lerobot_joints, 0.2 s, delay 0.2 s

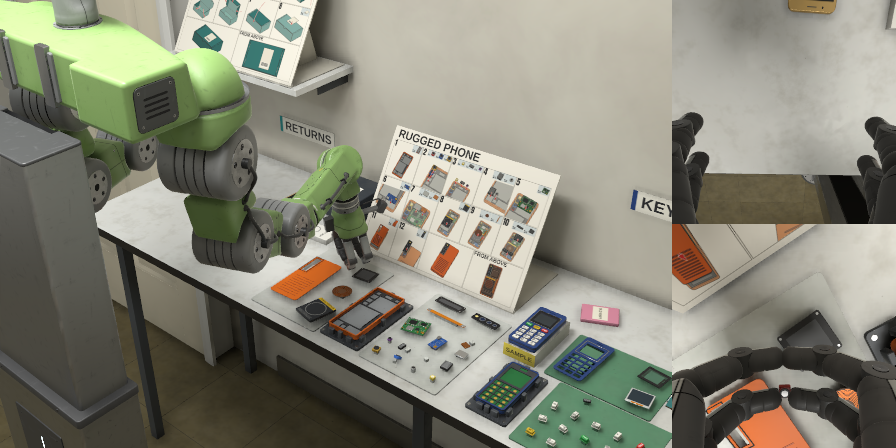R joints -21 17 38 38 145 102 -72, 596 -19 36, 14 -1 -99, -48 -88 -6, 0, tips 18 -7 129, 18 6 129, -18 11 131, -18 -10 131. L joints 19 0 78 27 131 132 -158, 531 357 164, 0 0 -100, 0 -100 0, 126, tips 18 74 147, 18 -74 147, -18 -74 147, -18 74 147. Torso joints 778. Base. Camera -617 -1088 1077, 63 59 -50, 66 -75 -3
{"right_j1.pos": -20.7, "right_j2.pos": 16.6, "right_j3.pos": 37.6, "right_j4.pos": 38.0, "right_j5.pos": 144.7, "right_j6.pos": 102.2, "right_j7.pos": -72.3, "right_grip.pos": 0, "right_thumb_x.pos": 18.4, "right_thumb_y.pos": -6.7, "right_thumb_z.pos": 129.5, "right_index_x.pos": 18.4, "right_index_y.pos": 5.8, "right_index_z.pos": 129.2, "right_middle_x.pos": -18.4, "right_middle_y.pos": 10.5, "right_middle_z.pos": 131.0, "right_ring_x.pos": -18.4, "right_ring_y.pos": -10.1, "right_ring_z.pos": 131.1, "left_j1.pos": 19.5, "left_j2.pos": 0.0, "left_j3.pos": 78.2, "left_j4.pos": 26.7, "left_j5.pos": 131.4, "left_j6.pos": 132.4, "left_j7.pos": -158.1, "left_grip.pos": 100, "left_thumb_x.pos": 18.4, "left_thumb_y.pos": 74.0, "left_thumb_z.pos": 146.6, "left_index_x.pos": 18.4, "left_index_y.pos": -74.1, "left_index_z.pos": 146.5, "left_middle_x.pos": -18.4, "left_middle_y.pos": -74.1, "left_middle_z.pos": 146.5, "left_ring_x.pos": -18.4, "left_ring_y.pos": 74.1, "left_ring_z.pos": 146.5, "t1.pos": 778.4, "forward.pos": 0.0, "left.pos": 0.0, "turn_left.pos": 0.0}

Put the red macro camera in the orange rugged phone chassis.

{"right_j1.pos": -13.8, "right_j2.pos": -3.0, "right_j3.pos": 46.7, "right_j4.pos": 54.6, "right_j5.pos": 140.4, "right_j6.pos": 111.8, "right_j7.pos": -45.0, "right_grip.pos": 0, "right_thumb_x.pos": 18.4, "right_thumb_y.pos": -6.2, "right_thumb_z.pos": 129.2, "right_index_x.pos": 18.4, "right_index_y.pos": 5.1, "right_index_z.pos": 129.1, "right_middle_x.pos": -18.4, "right_middle_y.pos": 6.6, "right_middle_z.pos": 128.9, "right_ring_x.pos": -18.4, "right_ring_y.pos": -6.0, "right_ring_z.pos": 129.0, "left_j1.pos": 19.5, "left_j2.pos": 0.1, "left_j3.pos": 78.1, "left_j4.pos": 26.7, "left_j5.pos": 131.5, "left_j6.pos": 132.3, "left_j7.pos": -158.0, "left_grip.pos": 100, "left_thumb_x.pos": 18.4, "left_thumb_y.pos": 74.0, "left_thumb_z.pos": 146.6, "left_index_x.pos": 18.4, "left_index_y.pos": -74.1, "left_index_z.pos": 146.5, "left_middle_x.pos": -18.4, "left_middle_y.pos": -74.1, "left_middle_z.pos": 146.5, "left_ring_x.pos": -18.4, "left_ring_y.pos": 74.1, "left_ring_z.pos": 146.5, "t1.pos": 778.4, "forward.pos": -0.1, "left.pos": -0.1, "turn_left.pos": 0.0}
